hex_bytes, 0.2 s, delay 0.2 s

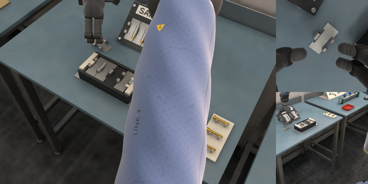R -135 705 787, -1 100 6, -7 6 -100, 53, tips 0 -38 162, 15 37 163, -15 37 164. Camera 776, 1 81 59, 100 -1 0

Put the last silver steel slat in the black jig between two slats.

8087F28B87BE7FEA5DA6A800800800800800800800800800
